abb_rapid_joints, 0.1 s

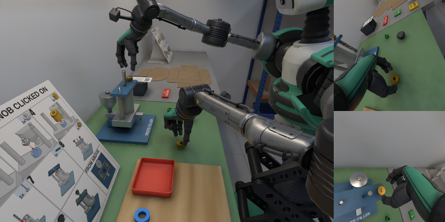R joints 113 -1 -78 53 -126 103 -100, 650 10 235, 0 0 -100, 83 -56 0, 42, tips 15 18 124, 24 75 126, 6 75 125, -10 40 66, -21 39 59. L joints 110 71 -105 130 88 -45 0, 426 129 39, -1 -1 -100, -52 85 0, 43, tips 15 -18 124, 24 -75 125, 7 -75 125, -10 -40 63, -21 -39 58. Torso joints 180. Base. Camera 358 685 422, 19 -87 -46, -98 -22 2
T_ROB_R: MoveAbsJ [113.4,-1.3,-77.5,53.0,-126.4,103.2,-100.3], vmax, fine, tool0;
T_ROB_R: g_MoveTo 42.3;
T_ROB_R: Set_thumb [15.1,18.0,124.5];
T_ROB_R: Set_index [23.6,75.1,125.6];
T_ROB_R: Set_middle [6.1,75.5,125.2];
T_ROB_R: Set_ring [-9.8,40.2,66.3];
T_ROB_R: Set_little [-21.5,39.1,59.2];
T_ROB_L: MoveAbsJ [109.7,71.4,-105.4,129.7,87.9,-45.0,-0.4], vmax, fine, tool0;
T_ROB_L: g_MoveTo 42.8;
T_ROB_L: Set_thumb [15.2,-17.6,124.1];
T_ROB_L: Set_index [24.1,-75.4,125.2];
T_ROB_L: Set_middle [6.7,-75.4,125.0];
T_ROB_L: Set_ring [-9.9,-39.7,63.4];
T_ROB_L: Set_little [-21.4,-39.2,58.3];
Set_torso [179.5];
Set_base [0.0,0.0,0.0];

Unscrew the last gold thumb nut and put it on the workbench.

T_ROB_R: MoveAbsJ [113.4,-3.0,-81.0,50.5,-124.5,103.5,-95.2], vmax, fine, tool0;
T_ROB_R: g_MoveTo 42.1;
T_ROB_R: Set_thumb [15.2,17.9,124.5];
T_ROB_R: Set_index [23.5,75.3,125.6];
T_ROB_R: Set_middle [6.0,75.0,125.2];
T_ROB_R: Set_ring [-9.9,40.3,65.6];
T_ROB_R: Set_little [-21.3,39.1,59.1];
T_ROB_L: MoveAbsJ [109.6,71.4,-105.4,129.6,88.0,-45.0,-0.5], vmax, fine, tool0;
T_ROB_L: g_MoveTo 41.9;
T_ROB_L: Set_thumb [15.2,-18.7,124.1];
T_ROB_L: Set_index [24.1,-75.5,125.1];
T_ROB_L: Set_middle [6.7,-75.5,124.9];
T_ROB_L: Set_ring [-9.9,-39.7,64.8];
T_ROB_L: Set_little [-21.2,-39.4,59.5];
Set_torso [180.7];
Set_base [0.0,-0.1,0.0];
